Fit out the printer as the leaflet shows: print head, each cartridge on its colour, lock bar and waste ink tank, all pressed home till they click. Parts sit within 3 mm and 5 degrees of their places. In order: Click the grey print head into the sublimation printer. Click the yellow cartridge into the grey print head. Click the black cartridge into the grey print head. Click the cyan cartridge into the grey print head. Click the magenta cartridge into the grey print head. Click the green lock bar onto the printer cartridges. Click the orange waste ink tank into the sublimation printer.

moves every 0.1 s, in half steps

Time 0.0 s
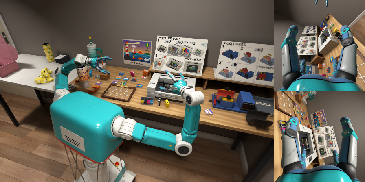C536 R549629459463510592583458538126t500427623i572500623m500572623r428500623e562694396 L447634522598513483480527406126t500573623i573500623m500427623r427500623e342668557

R500498498 L500498498
R498494498 L500494498
R498488498e500492502 L498488498e502496500
R498480496e498484502 L498480496e502490500
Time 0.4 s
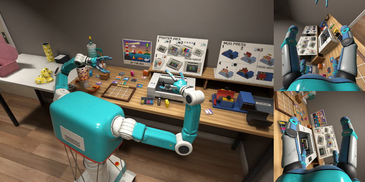C536 R549628459463510592583458538126t500427623i572500623m500572623r428500623e562694396 L447633522598513483480527406126t500573623i573500623m500427623r427500623e342668557

R498472496e498478500 L498472496e502482498
R498466498e498470500 L498466496e502474496
R500460498e498464500 L498460498e504470496
R500452498e498456500 L500450500e506464495
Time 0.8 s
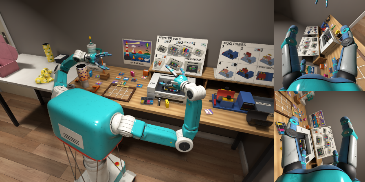C536 R549620459463510592583458538126t500427623i572500623m500572623r428500623e561686396 L447625521598513483480527406126t500573623i573500623m500427623r427500623e343662556

R500448498502500500500e498452498 L500448498502500500500e504460496
R498450498e498456498 L500452498e502460496
R498458498e498460498 L500458498e500464496
R500460500e498462498 L500460500e500466496
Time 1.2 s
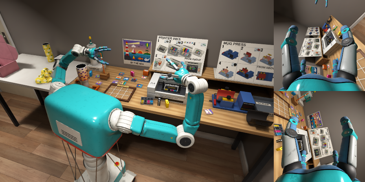C536 R549610459463510593583458537126t500427623i572500623m500572623r428500623e561676396 L447615521598513483480528406126t500573623i573500623m500427623r427500623e344653555

R500462500e498464498 L498462500e500468496
R500462498e498464500 L498462498e500470496
R500462498e498466500 L498462498e500468496
R500466498e496468498 L500466498e498470496
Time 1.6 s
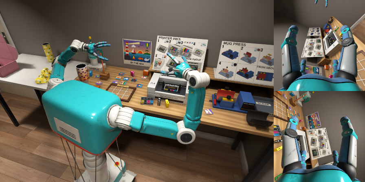C536 R549602459463510593583458537126t500427623i572500623m500572623r428500623e561668396 L447607521598513483480528406126t500573623i573500623m500427623r427500623e344646555

R498462498e496464498 L500462498e498466496
R498456498e498458498 L500456498e500460496
R498456498e498458498 L500456500e500462496
R500456500e498456498 L500456500e502462496
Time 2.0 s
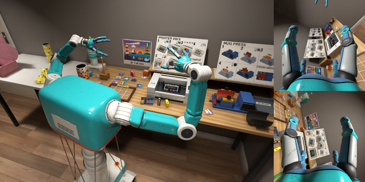C536 R549593459463510593583458537126t500427623i572500623m500572623r428500623e560660395 L447598521598513483480528406126t500573623i573500623m500427623r427500623e344638554

R500454500e498456500 L498454500e500460496
R500456498e498458500 L498456498e500462496
R500456498e498458498 L500456498e500460498
R500458500e498458498 L500458498e500462498
